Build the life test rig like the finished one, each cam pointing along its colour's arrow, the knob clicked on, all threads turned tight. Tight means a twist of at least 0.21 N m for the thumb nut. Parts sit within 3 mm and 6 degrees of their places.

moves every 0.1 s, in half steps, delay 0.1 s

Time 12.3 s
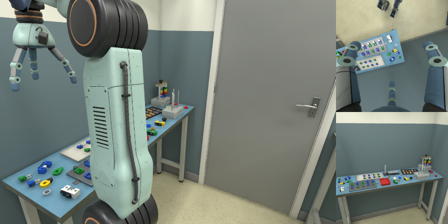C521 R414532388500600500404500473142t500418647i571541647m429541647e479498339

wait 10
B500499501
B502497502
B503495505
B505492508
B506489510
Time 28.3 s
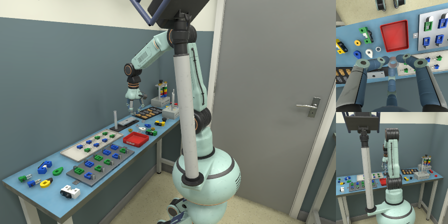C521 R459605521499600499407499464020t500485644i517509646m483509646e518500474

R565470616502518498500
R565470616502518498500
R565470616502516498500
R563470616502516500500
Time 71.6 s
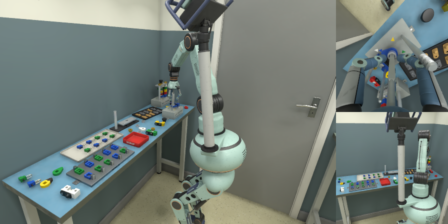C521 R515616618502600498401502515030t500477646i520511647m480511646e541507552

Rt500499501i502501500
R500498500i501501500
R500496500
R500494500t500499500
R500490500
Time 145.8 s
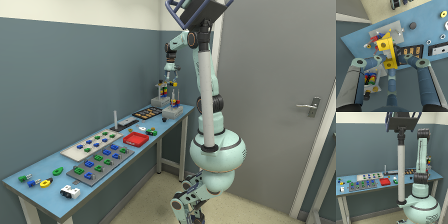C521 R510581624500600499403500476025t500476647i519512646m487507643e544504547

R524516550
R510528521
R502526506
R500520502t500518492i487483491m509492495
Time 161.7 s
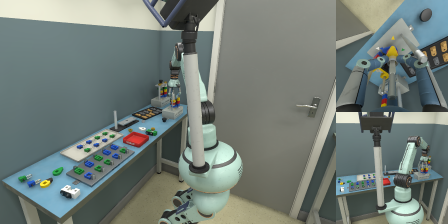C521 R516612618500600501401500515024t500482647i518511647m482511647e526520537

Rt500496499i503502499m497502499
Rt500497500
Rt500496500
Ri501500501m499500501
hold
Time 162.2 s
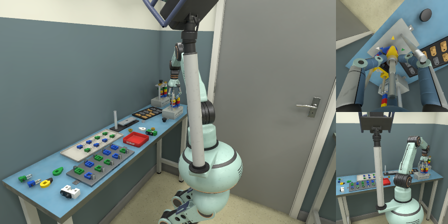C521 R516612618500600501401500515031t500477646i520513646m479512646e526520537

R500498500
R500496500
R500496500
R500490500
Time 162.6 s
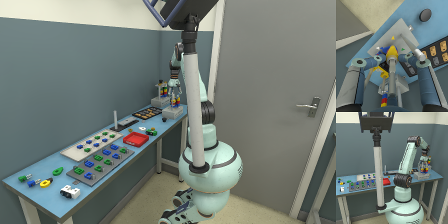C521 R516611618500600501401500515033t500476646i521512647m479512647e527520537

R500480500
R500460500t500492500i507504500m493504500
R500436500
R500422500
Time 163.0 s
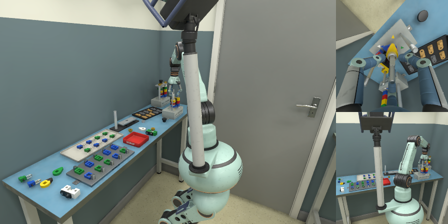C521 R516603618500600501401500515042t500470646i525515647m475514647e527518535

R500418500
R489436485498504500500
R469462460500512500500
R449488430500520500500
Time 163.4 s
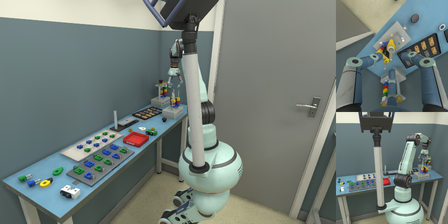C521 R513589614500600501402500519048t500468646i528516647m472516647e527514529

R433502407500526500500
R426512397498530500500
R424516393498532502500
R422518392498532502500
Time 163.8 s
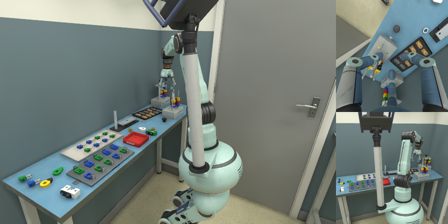C521 R498591593500600501408500540049t500468646i528516647m472516647e524506513

R422518390500532500500
R424520393500530500500
R422522394498530502500
R422522394498530502500
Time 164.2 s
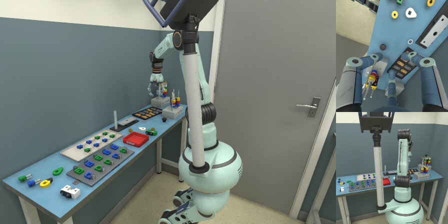C521 R481596569501600501420500560049t500468646i528516647m472516647e524502500

R422522392498532502500
R422522392498532502500
R422524394498530502500
R422524396498530502500
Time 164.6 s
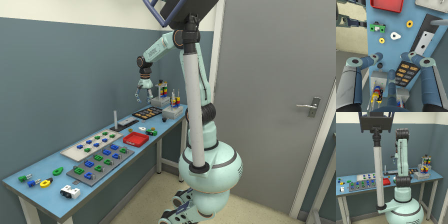C521 R464601546501600501436499577049t500468646i528516647m472516647e524501494

R422524396498530502500
R422524392498532502500
R420526390496532502500
R422526394496530502500
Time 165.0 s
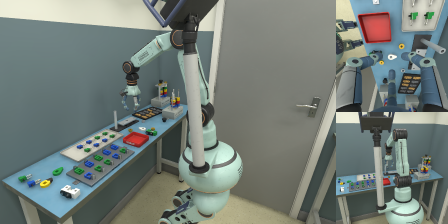C521 R448606523500600501456499590049t500468646i528516647m472516647e518503493

R420526394498532502500
R420526392498532500500
R420526392498532500500
R420528392498532502500
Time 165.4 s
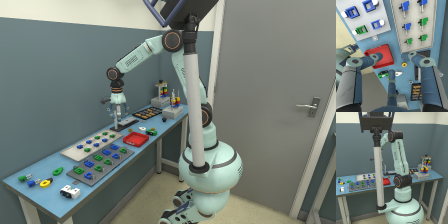C521 R432611500501600501478499598049t500468646i528516647m472516647e507507490

R418528390498532502500
R420528392498530502500
R422528394498530502500
R420528392498532502500
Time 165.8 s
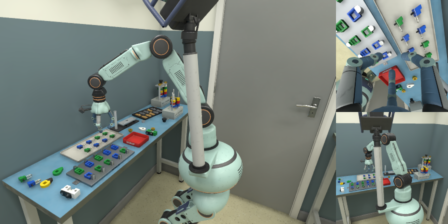C521 R415617476501600501501499600049t500468646i528516647m472516647e492515483

R420528394498532502500
R420530392498532502500
R420530392498530502500
R422530396500530500500
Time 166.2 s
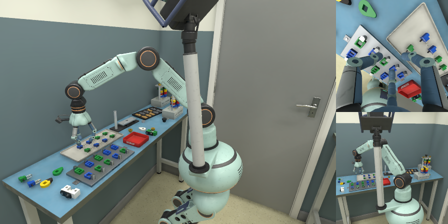C521 R398623453500600500524500597049t500468646i528516647m472516647e477529472

R422532396500530500500
R429534403498528502500
R442530422498524502500
R460530445498518502500
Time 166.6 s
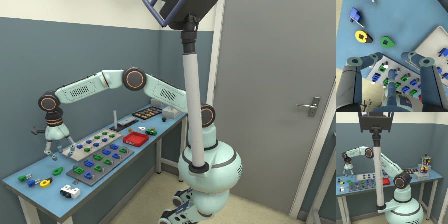C521 R384629433501600500544499590049t500468646i528516647m472516647e464551459

R478534474500512502500
R493530492500508502500
R498524500
R500516500
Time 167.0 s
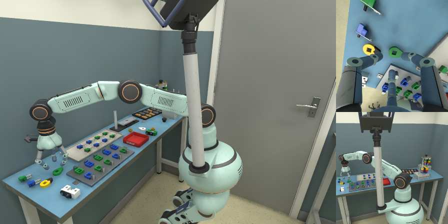C521 R381635429500600500550500587049t500468646i528516647m472516647e462558456

R500510500
R500504500
hold
hold
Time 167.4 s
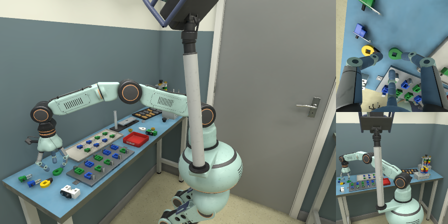C521 R381636429500600500550500587049t500468646i528516647m472516647e462558456

R500506502
R498512504
R496520506
R497526508
R496530506
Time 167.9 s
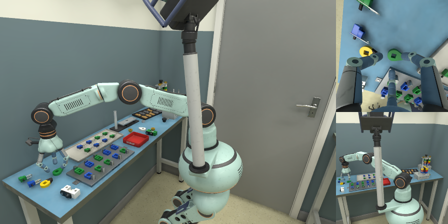C521 R381640430500600500550500587049t500468646i528516647m472516647e461560457

R498530504500502500500t500506500i495496500m506497500
R498524502t500512500i489493500m511494500
R500516500i490494500
R500506500t500504499i493496498m506496498
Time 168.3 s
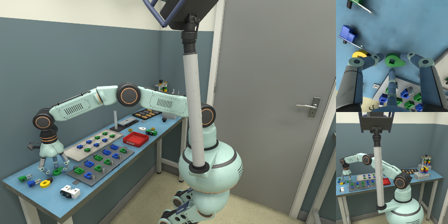C521 R380645431500600500550500586035t500475647i522513647m478513647e460562457

Rt500507496i487493493m512492493
Rt500513493i480489489m519488489
Rt500515493i480490489m521489489
R500500500
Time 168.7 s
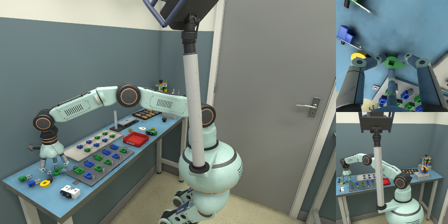C521 R380646431500600500550500586031t500477646i520511646m479511646e460562457

Ri482491491
R500498500
R500486500
R502474504500498500500
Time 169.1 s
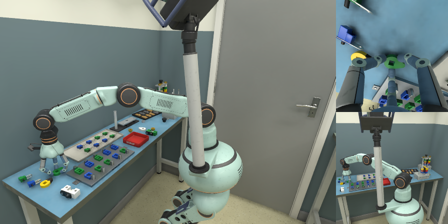C521 R380645431500600500550500586031t500477645i520511646m479512646e460562457

R520464527500490500500
R538458553500480500500
R556454578498472500500
R569456593500468498500
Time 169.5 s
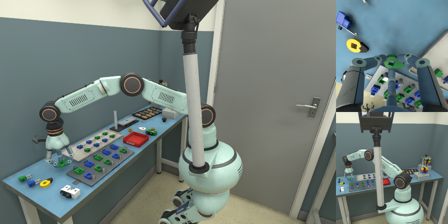C521 R387636441499600500538501592031t500477645i520511646m479512646e466545464

R576456603500466498500
R576458607500466500500
R576460605502466500500
R576462607502466498500
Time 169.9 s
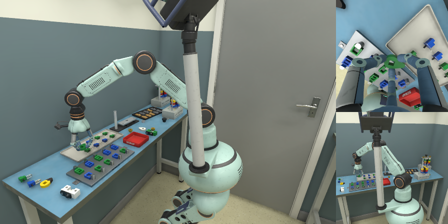C521 R404627464499600499514501599031t500477645i520511646m479512646e481525477

R576464605502466498500
R576462609502464498500
R578462608502464498500
R578464608502466498500
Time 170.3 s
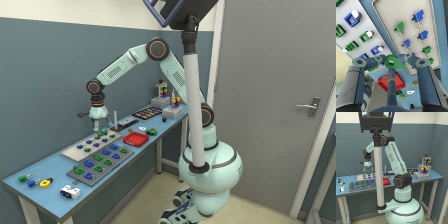C521 R420619486499600499488500599031t500477645i520511646m479512646e496513487

R576466607502466498500
R576464607502466498500
R576464609502466498500
R576466611502464498500
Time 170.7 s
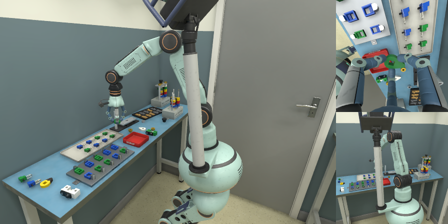C521 R437612509499600500463500593031t500477645i520511646m479512646e511505492

R576466609502464498500
R576466609502466498500
R576466607502466498500
R574466607502466498500
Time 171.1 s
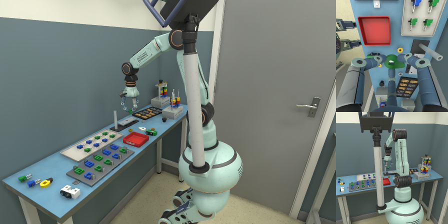C521 R454605532499600500440500580031t500477645i520511646m479512646e521502494

R574466609502466498500
R574468609502466498500
R576468611502466498500
R576468609502466498500
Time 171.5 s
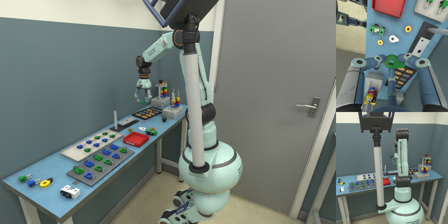C521 R470597555499600499422499562031t500477645i520511646m479512646e524502496

R576466609502466498500
R576468611502466498500
R576468611502466498500
R576470611502466498500
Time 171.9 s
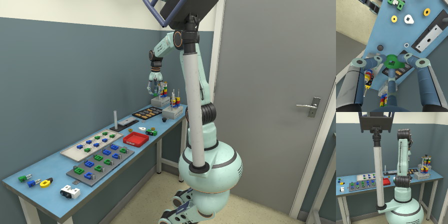C521 R487590578499600500408499540031t500477645i520511646m479512646e524503504

R576470611502466498500
R579470612500464498500
R578472610500466498500
R578474608502466498500
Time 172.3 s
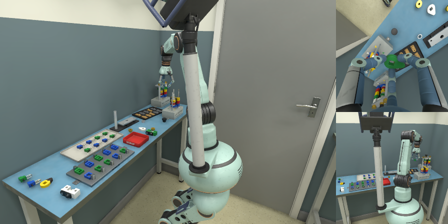C521 R504584602499600499401500516031t500477645i520511646m479512646e525509519

R567480591502470500500
R554488574502476500500
R531506546502484498500
R514520521502488498500
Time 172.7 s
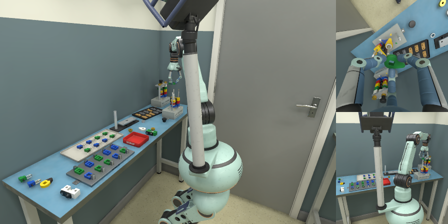C521 R515582617500600499400500497031t500477645i520511646m479512646e528516532

R502522506
R500518500
R500512500
R500506500i482492491m521489489
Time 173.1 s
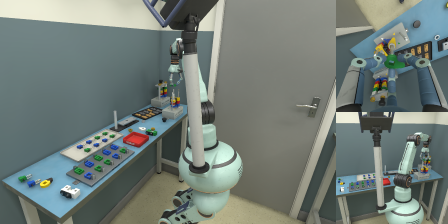C521 R516586618500600500400500495031t500477645i520511646m479512646e528516533

R500502500
hold
hold
R500508500500498500500
R500516498498496498500
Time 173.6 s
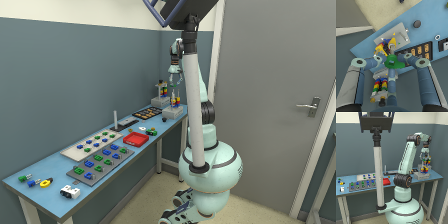C521 R516586618500600500400500495031t500477645i520511646m479512646e528516533

R498520498
R498522500500498498500
R500524500500498498500
R500524498
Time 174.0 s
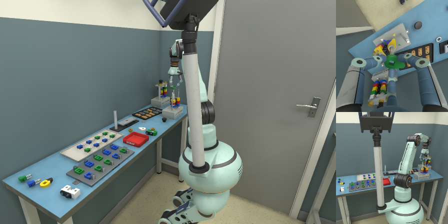C521 R516591618502600499400501492031t500477645i520511646m479512646e527517534

R500528500
R500534500
R500532500
R500528498
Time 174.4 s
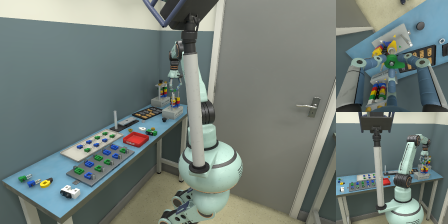C521 R516597618502600499400502492031t500477645i520511646m479512646e527518535

R500526500
R500526500
R500534500
R500540498
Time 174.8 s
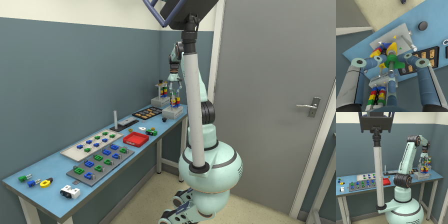C521 R515603618502600499400502492030t500477645i520511646m479512646e526519536

R500532498
R500522500
hold
hold
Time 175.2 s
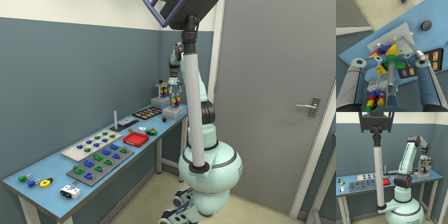C521 R515609618502600499400502492031t500477645i520511646m479512646e526520537

R500500498
hold
Rt499510496i486494494m517492492
Rt500503499i495498498m506497498
R500498500t500499500i501501500m499500500
R500496500t500497500i503502500m497501500
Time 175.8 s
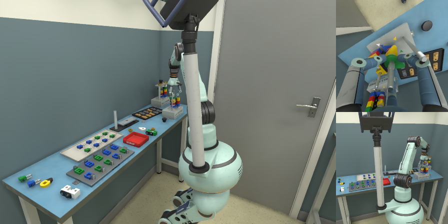C521 R515609618502600499400502492032t500477646i520511646m478512646e526520537

Rt500496500i503502500m497502500
R500496500
R500494500i503502500m498502500
R500484500t500498500
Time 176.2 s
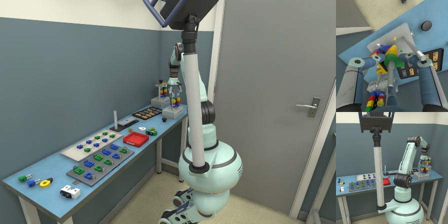C521 R515609618502600499400502492039t500472646i523513646m475514647e526520537

R502472500t500495501i505503500m497502500
R502450500m497502500
R500430500
R498424498
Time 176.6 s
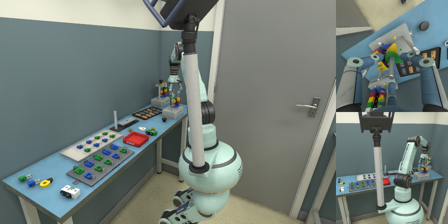C521 R516600618502600499400502492048t500468647i528516646m472516647e527518534

R495436490
R487462461
R477494430
R469516402500498500500
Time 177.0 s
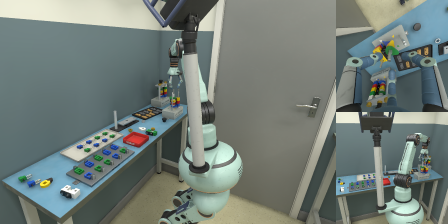C521 R514589612502600499400502492049t500468647i528516646m471516647e527512526

R461530387
R461538379
R461542381498498502500
R461544385
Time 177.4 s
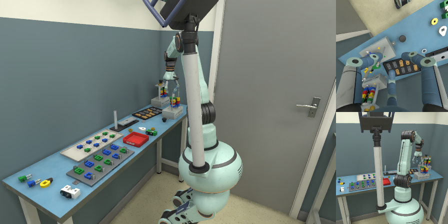C521 R506596588502600500400502491050t500468647i529516646m471516647e527504507

R461546385
R461548383
R461548385500498502500
R461548387
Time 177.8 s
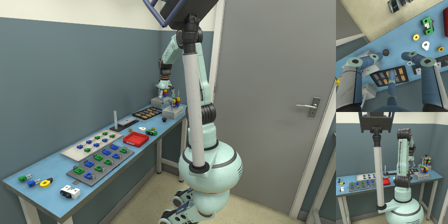C521 R497607563501600500400501490050t500468647i529516646m471516647e529500494

R461552387498498502500
R464556390
R466560400498498502500
R474562426
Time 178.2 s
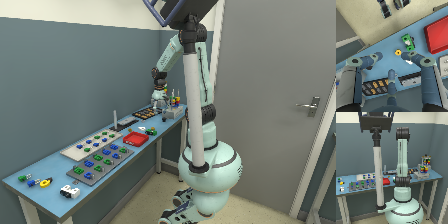C521 R490618539501600500401501489050t500468647i529516646m471516647e531499488

R485560457
R493554481
R498542494
R500528500
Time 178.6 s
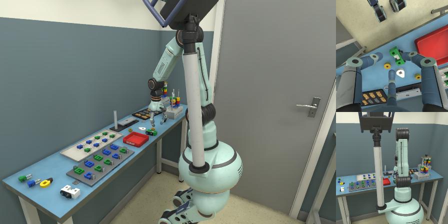C521 R487631530500600500401500489050t500468647i529516646m471516647e526501493

R500518500
R500512500
R500506500
hold
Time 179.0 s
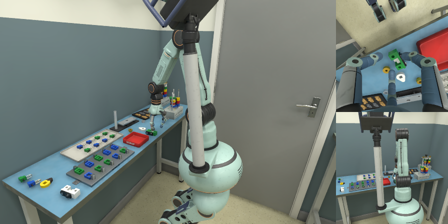C521 R487634530500600499401500489050t500468647i529516646m471516647e523502495

hold
R500506500
R498514500
R498524500
